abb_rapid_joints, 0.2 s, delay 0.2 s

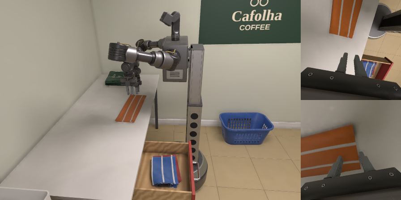R joints 83 33 -121 110 -55 -15 -15, 427 -229 849, -1 5 -100, -3 -100 -5, 48. L joints 116 40 -115 142 -69 5 -82, 366 258 1069, 0 -1 -100, -100 1 0, 20. Torso joints 826. Base. Camera -17 1600 1723, 15 -87 -46, -99 -15 -4
T_ROB_R: MoveAbsJ [83.4,32.6,-121.3,109.7,-55.3,-15.2,-15.2], vmax, fine, tool0;
T_ROB_R: g_MoveTo 47.8;
T_ROB_L: MoveAbsJ [115.5,40.1,-115.5,142.1,-69.4,5.2,-81.7], vmax, fine, tool0;
T_ROB_L: g_MoveTo 19.9;
Set_torso [825.9];
Set_base [0.0,0.0,0.0];

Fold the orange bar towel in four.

T_ROB_R: MoveAbsJ [83.2,32.7,-121.4,109.4,-54.7,-15.2,-17.1], vmax, fine, tool0;
T_ROB_L: MoveAbsJ [115.9,40.2,-115.3,142.0,-69.5,5.8,-81.8], vmax, fine, tool0;
Set_base [0.1,0.0,0.0];
